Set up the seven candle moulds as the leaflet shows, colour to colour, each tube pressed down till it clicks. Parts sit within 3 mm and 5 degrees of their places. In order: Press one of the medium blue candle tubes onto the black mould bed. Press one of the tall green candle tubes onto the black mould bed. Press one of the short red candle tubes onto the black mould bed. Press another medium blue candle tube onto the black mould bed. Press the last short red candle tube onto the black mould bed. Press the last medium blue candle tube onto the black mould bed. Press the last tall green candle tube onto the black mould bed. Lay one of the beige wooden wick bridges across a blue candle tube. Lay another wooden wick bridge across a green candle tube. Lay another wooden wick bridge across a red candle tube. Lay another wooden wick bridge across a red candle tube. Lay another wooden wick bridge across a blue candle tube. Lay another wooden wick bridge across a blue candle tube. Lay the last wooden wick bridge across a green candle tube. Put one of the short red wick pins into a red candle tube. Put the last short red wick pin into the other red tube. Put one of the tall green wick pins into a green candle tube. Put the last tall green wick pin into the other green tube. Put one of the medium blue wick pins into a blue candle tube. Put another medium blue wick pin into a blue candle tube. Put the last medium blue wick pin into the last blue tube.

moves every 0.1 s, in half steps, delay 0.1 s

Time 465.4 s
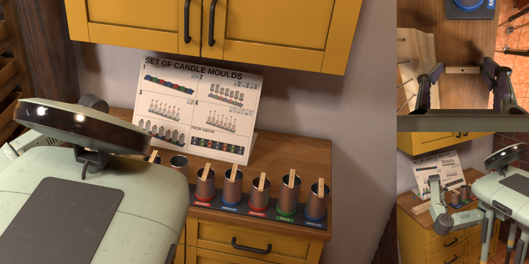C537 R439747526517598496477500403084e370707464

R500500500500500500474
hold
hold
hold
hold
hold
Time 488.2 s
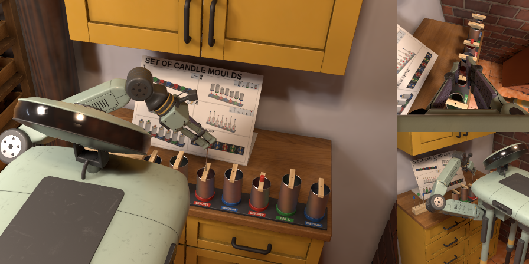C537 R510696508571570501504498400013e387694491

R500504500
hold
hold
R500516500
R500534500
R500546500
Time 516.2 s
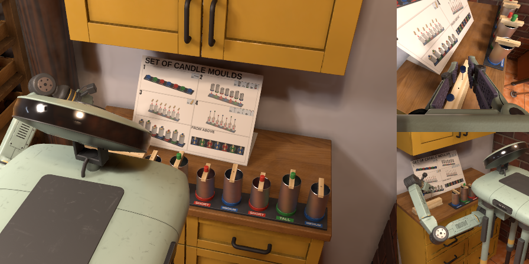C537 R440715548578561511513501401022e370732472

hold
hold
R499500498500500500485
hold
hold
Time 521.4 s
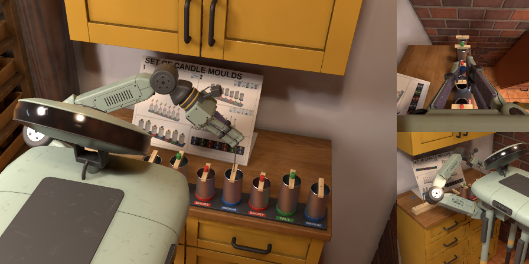C537 R529690504578560482478498402013e401692505

R500540500
R500554500
R500560500
R500562500e484520495
R500560500
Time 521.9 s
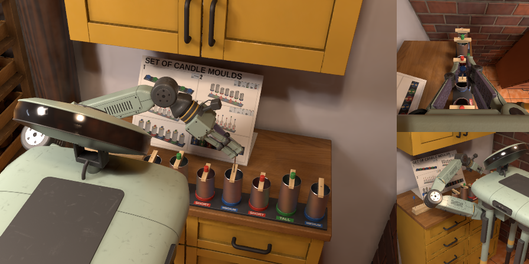C537 R529701504578560482478498402013e398697506

R500554500
R500546500
R500534500
R500522500
R500510500
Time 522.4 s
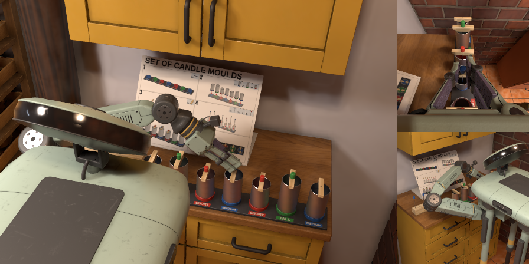C537 R529714504578560482478498402013e395702505

hold
hold
R500500500502500499510
R500500500502500499509
R500500500500500500500
hold
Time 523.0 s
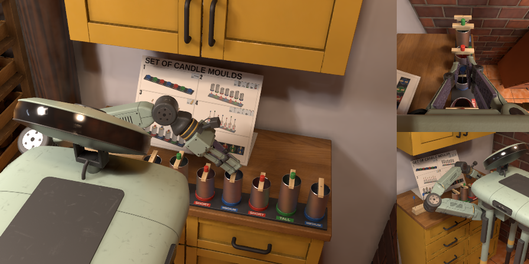C537 R529714504578560482478499402021e395702505

hold
hold
R500482500
R496464501
R482460508500498500500
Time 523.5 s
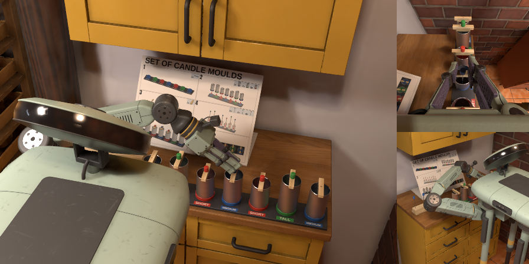C537 R529711504578560482478499402022e395701505

R462468519501496502500
R438476530501494502500
R420480538501490502500
R409484544501488504500
R404486546501488504500
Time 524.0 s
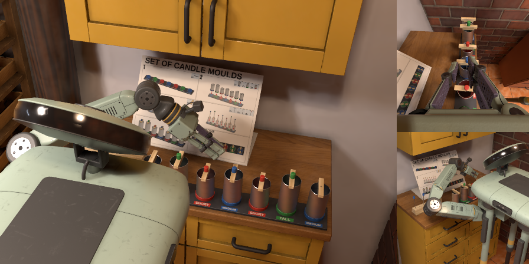C537 R515705511578561487484499401022e389704499

R400490547501488504500e457526447
R400492547501488504500e458524445
R400496547501486502500e465524448
R397498546501486502500e469528452
R399502545501486502500e471528453
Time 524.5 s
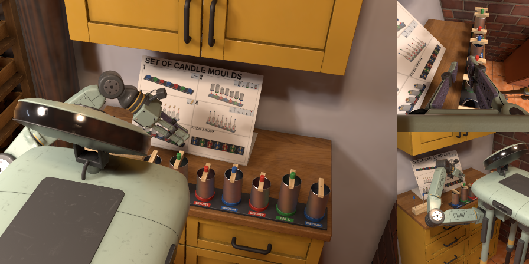C537 R489702523578563497496500400022e378711486

R401504544503486501500e476524455
R398506543503484501500
R397508544501484502500
R398512541501484502500
R398514541500484500500
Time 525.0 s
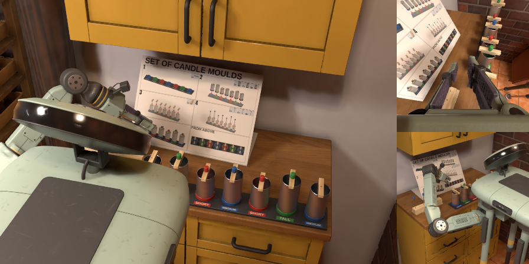C537 R460704536577563509511501401022e370720472

R400514541500486500500
R400514541502486499500e490516472
R404516539502484499500e493512473
R405518537500484500500e493510475
R414518534499488498500
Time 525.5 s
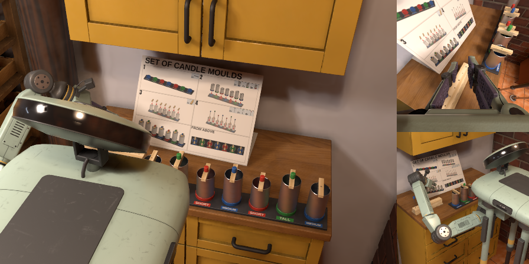C537 R436708545576562519522502403022e368724466

R429512528501490497500
R448512522502492499500
R465510514500494500500
R482506508
hold
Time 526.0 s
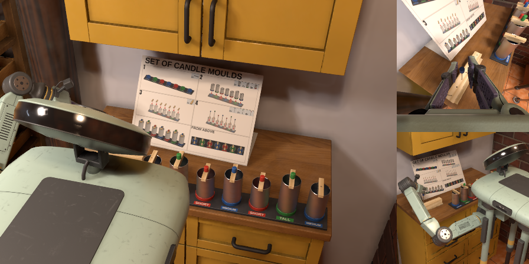C537 R422711551576561524529501404022e368727464

hold
hold
R507512502501498502500
R512524504
R515528506
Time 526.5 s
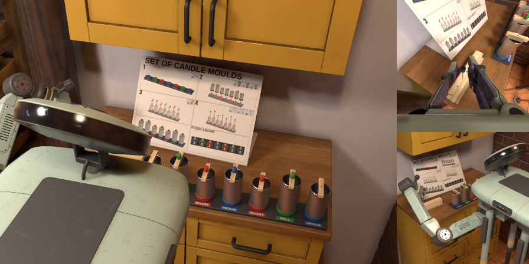C537 R422712552575561525530502405022e368728464

R512524504
R507514502
hold
hold
R500500500500500500485
hold
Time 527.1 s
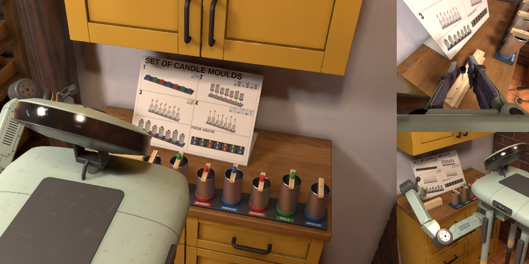C537 R424716552575561525530502405022e368731464

hold
hold
hold
hold
hold
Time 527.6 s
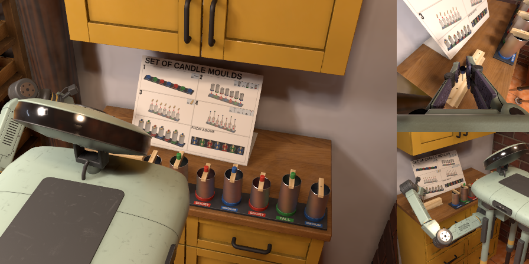C537 R424716552575561525530502405013e368731464

hold
R500484500
R500466500
R501454497
R503454497
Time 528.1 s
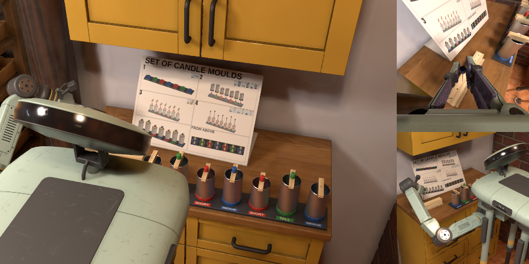C537 R424712552575561525530502405013e368729464

R510454492500502500500
R522456484500504500500
R540456469500506500500
R558458455499510498500e501474496
R574458443499512498500
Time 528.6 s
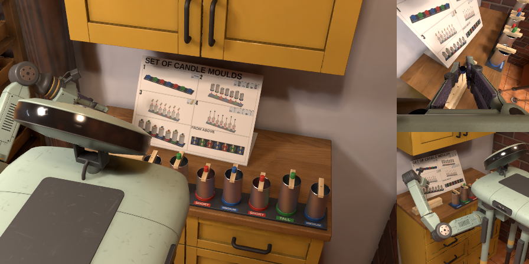C537 R431700547576561523527502404013e368721466

R579458439497514499500
R584458436497516499500
R584460436497516499500
R584464436499516498500
R582468436499514496500e507474508
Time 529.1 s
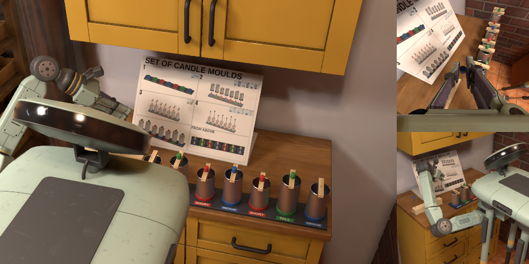C537 R453688529578561511514501401013e370713467

R575480443497514497500e507476508
R564490451497512499500
R547500465499508498500
R534504476499506498500
R517502488
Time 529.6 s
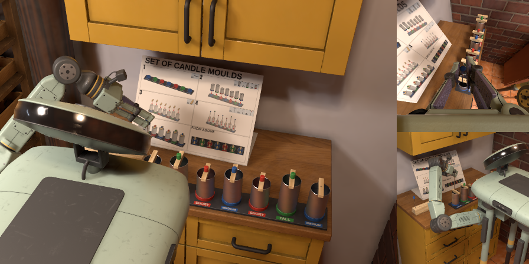C537 R468686518579561504506499400013e371709469

hold
R500500500
hold
R501502502
R501504502
R500508500
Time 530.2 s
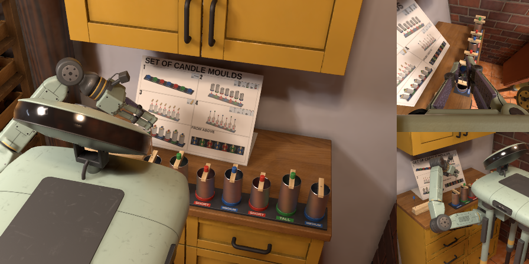C537 R469687517580561503504499400013e371710469

R500510500
R500510500
R500512500
R500510500
R500506500
